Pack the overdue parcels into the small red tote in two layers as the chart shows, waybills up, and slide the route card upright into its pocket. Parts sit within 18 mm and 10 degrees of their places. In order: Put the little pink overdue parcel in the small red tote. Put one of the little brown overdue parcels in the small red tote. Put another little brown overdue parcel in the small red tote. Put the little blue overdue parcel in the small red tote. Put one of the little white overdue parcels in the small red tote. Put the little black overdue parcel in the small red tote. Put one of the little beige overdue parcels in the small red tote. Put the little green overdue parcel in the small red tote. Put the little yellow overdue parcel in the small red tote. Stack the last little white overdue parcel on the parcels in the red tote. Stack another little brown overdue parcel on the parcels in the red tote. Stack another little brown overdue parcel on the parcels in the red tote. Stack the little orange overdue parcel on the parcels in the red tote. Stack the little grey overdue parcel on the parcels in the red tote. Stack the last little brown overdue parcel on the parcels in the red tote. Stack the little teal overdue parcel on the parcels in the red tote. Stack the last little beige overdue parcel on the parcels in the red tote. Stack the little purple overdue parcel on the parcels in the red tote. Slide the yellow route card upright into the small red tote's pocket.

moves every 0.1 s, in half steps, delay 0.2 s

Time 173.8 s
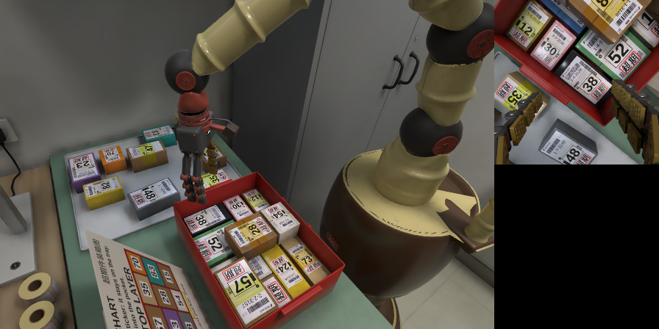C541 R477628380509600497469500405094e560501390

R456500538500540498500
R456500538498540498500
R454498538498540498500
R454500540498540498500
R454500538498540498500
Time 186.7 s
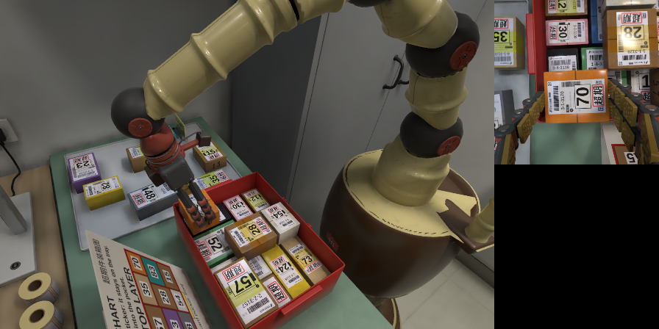C541 R474633365526595516553500415083e544513377

R500530500498500500514
R500516500498500500505
hold
R500498500500500502500
hold
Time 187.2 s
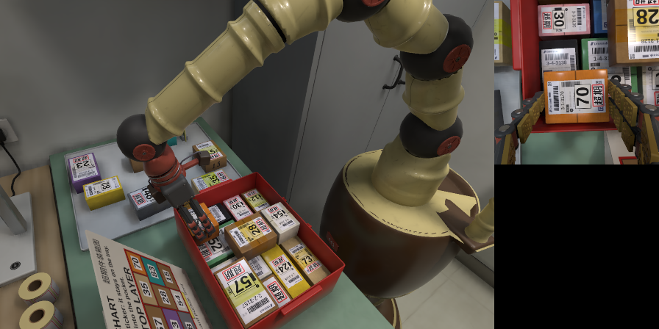C541 R474644364526595516553500415083e540517376

hold
R502496502
R506494504504500504500
R510492504510500508500
R516488503517500511500
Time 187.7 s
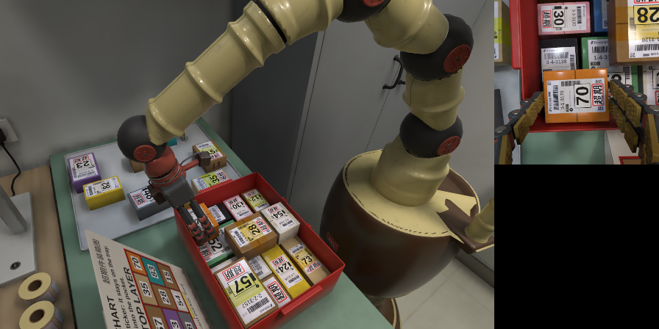C541 R474644364525595516553500415089e540517375

R518488503521500513500
R518488505523500513500
R516490505521500511500
R512490503514500507500
R508492506508500506476
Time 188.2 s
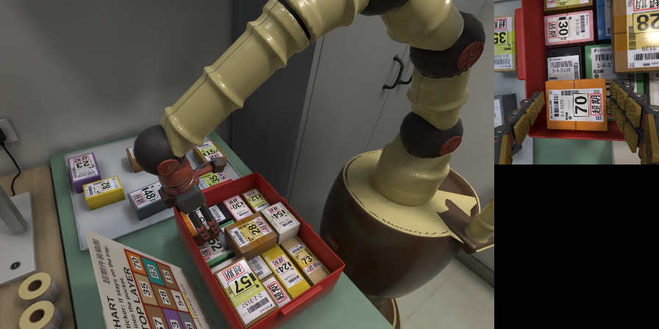C541 R477642365516594531552519417089e546514372

R500494510
R493496514502500500500
hold
hold
R502496502
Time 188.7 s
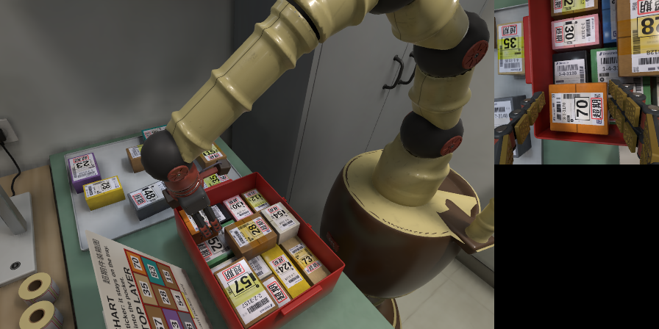C541 R478641367513592537551526418084e548513371

hold
hold
hold
R498478496498500502500
R498460490494498502500
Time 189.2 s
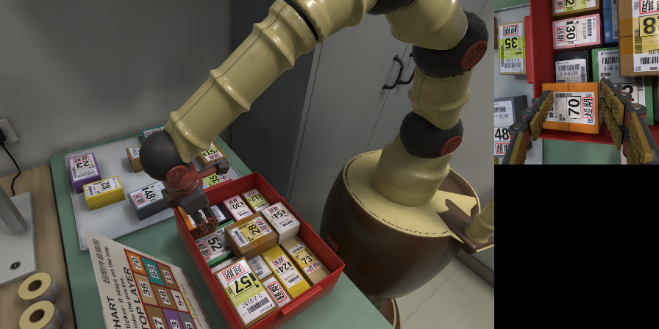C541 R478641367513592537551526418065e547513371

R498452490484496505500
R500460496474496507500
R498462500466496510500
R498462504464496512523
R485466513464498512500
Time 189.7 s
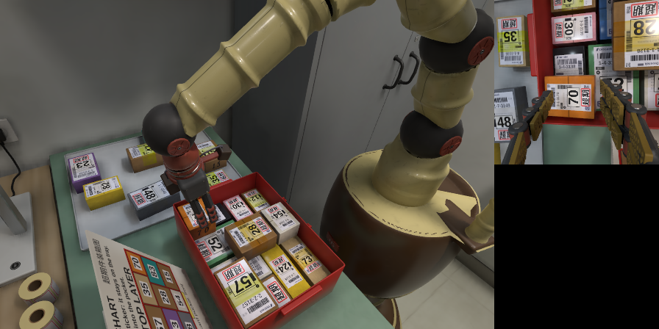C541 R477633365508596525552517416065e553508374

R469472527468498509500
R444488549480496505500
R427502565490496502500
R419512574498496500500
R421512574500496500500
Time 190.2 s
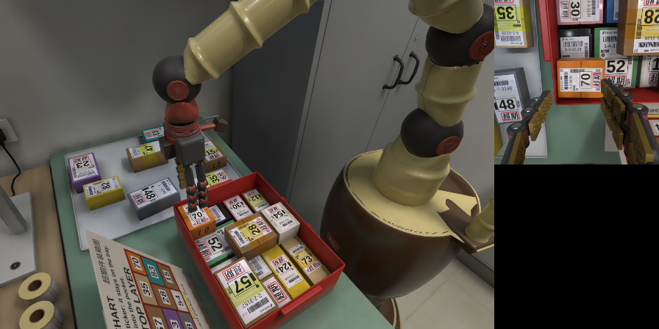C541 R469627371501600501554500416070e558502385

R423512574502494502500
R425512571
R425518571500496502500
R429526565500496502500
R446542550
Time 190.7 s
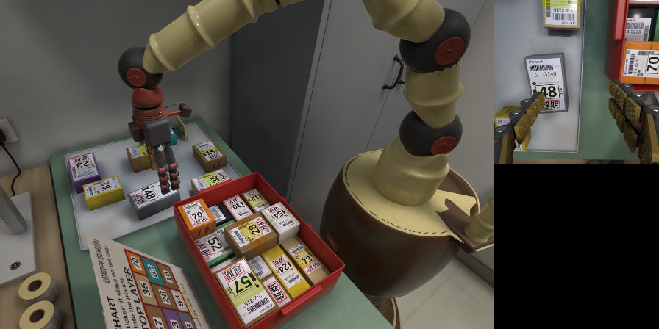C541 R448631390501600500557499418088e543512392

R469556529502498502500
R489550513
R500536502
R504514498
hold
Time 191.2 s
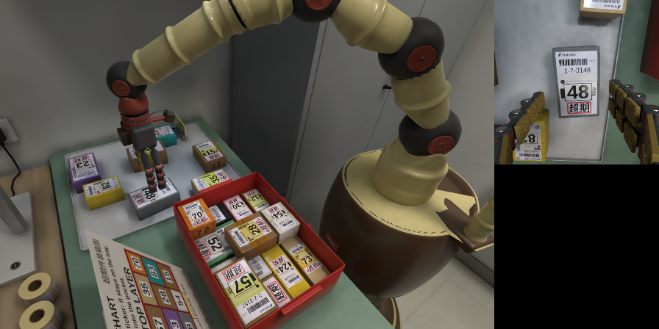C541 R437643399501600500559499419088e530524397

R502496498
hold
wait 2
R504496498
R504496496
hold
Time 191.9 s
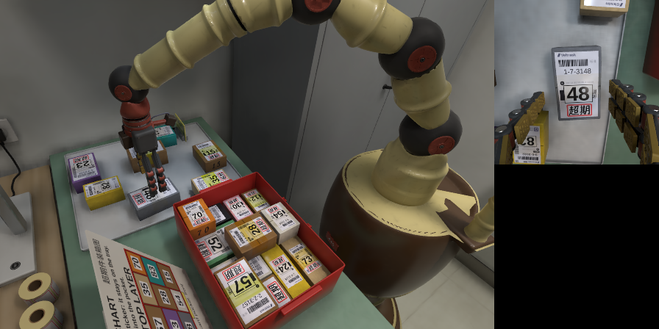C541 R437645399501600500559500419088e530524397

hold
hold
R502514498
R502532498
R504546498
R502544498500500502484
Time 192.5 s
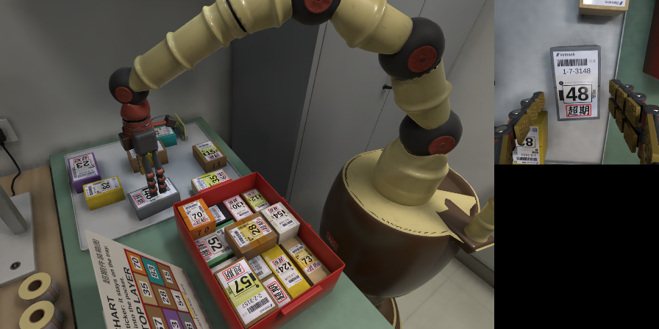C541 R438647399501600500559500419088e530525397

R504536498
R504528498
R502512500
R502502500
hold
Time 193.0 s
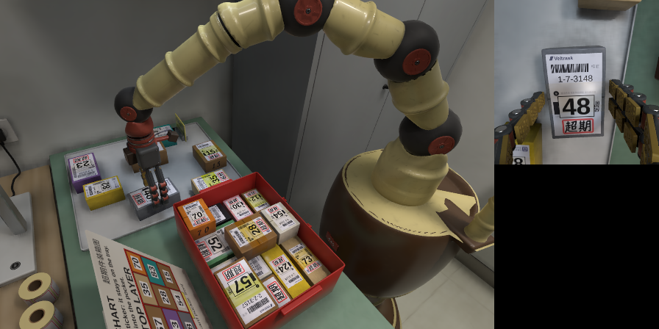C541 R438657398500600500559500419087e526530397

hold
hold
hold
R502496498500500500493
R502496498500500500504
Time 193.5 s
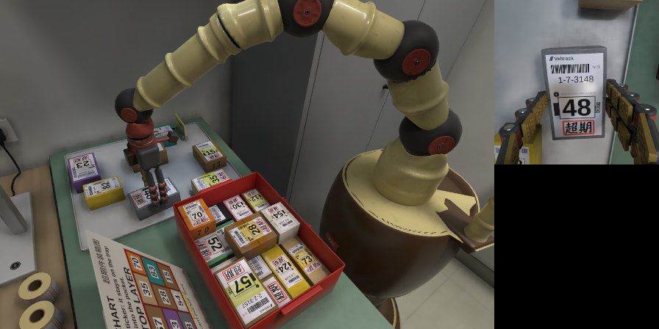C541 R438657399500600500559500419077e526530397

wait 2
R502474500
R502446500
R502412498
R506394498
R504382498
R508384496500498498500
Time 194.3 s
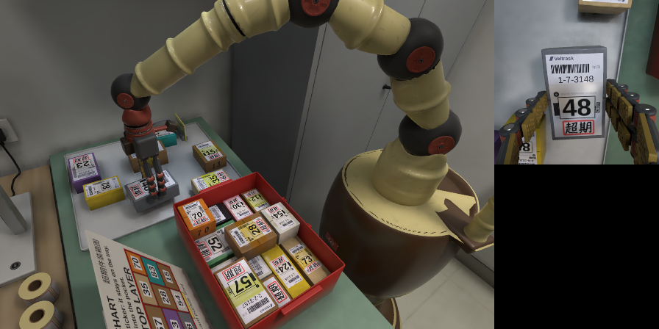C541 R438646398500600500559500419077e529526396

R527402483500488498500
R553422468500478500500
R576456455502470500500
R588480450502464500500
R590498446500462498500
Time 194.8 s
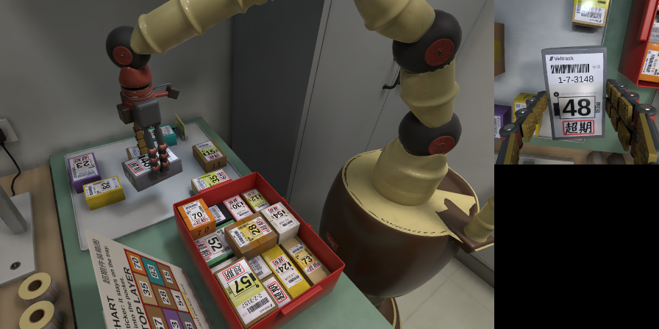C541 R444622394500600500567500426077e540513395

R590500448500462498500
R590500448500460498500
R590498448500460498500
R590498446498462498500
R590498446498462498500
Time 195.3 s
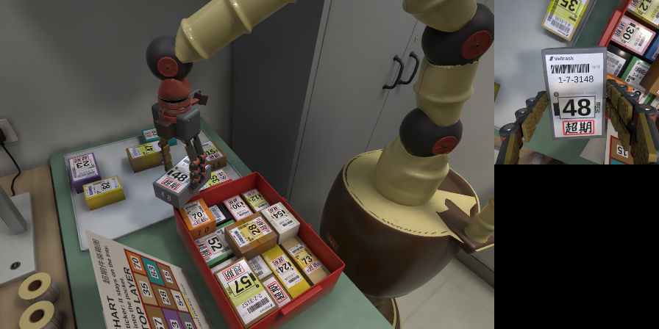C541 R467622381499600501588501453077e557502390

R590500448500462498500
R590498450500462498500
R590500448500462498500
R588498448498462498500
R590500448500462498500
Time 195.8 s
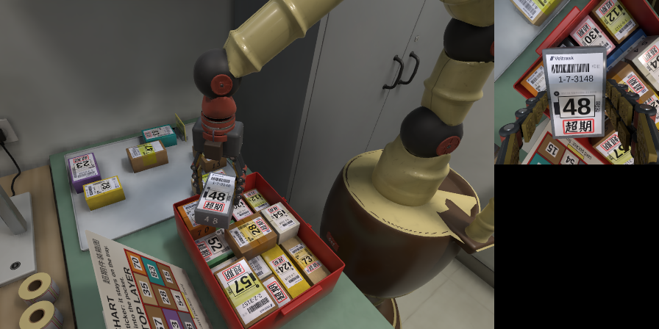C541 R489623367499600501599501485077e574496386

R588498450498460498500
R590498450498460498500
R588498448498462498500
R588500448500462498500
R586500450500462498500
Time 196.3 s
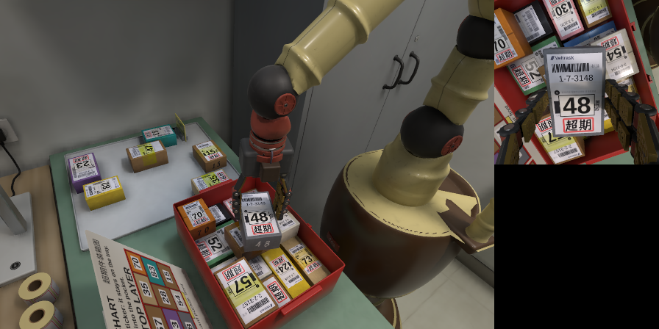C541 R512624354499600501598500520077e589492385

R580500456498466498500
R568498463498470498500
R551496472498478498500
R533496480498486498500
R518496491498492498500
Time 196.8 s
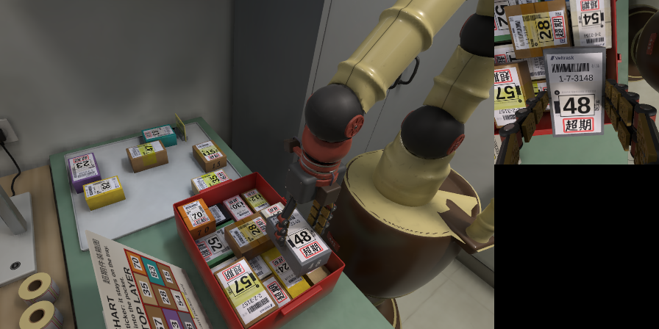C541 R532624342499600501587500549077e600490387

R506496498
hold
Re488494491
hold
hold
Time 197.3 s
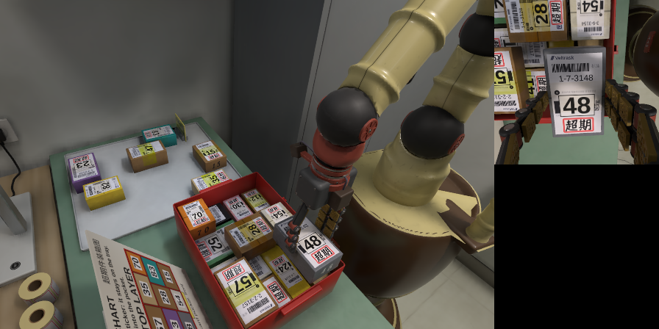C541 R535625340500600500585500553077e602490387

R502508504
R502522506500502500500
R502544506
R500554502
R502556502
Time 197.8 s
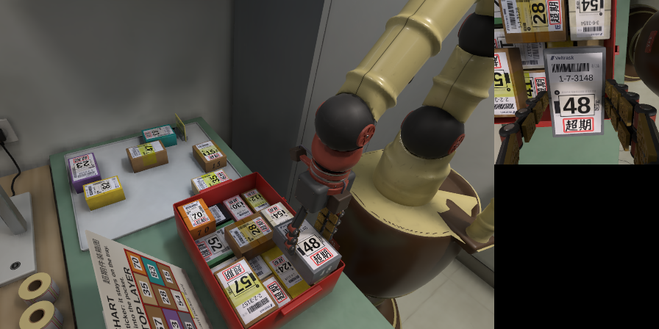C541 R535628340500600500585499552077e600490386

R502546502
R504536502
R504528502500500500514
R502514502500500500505
hold
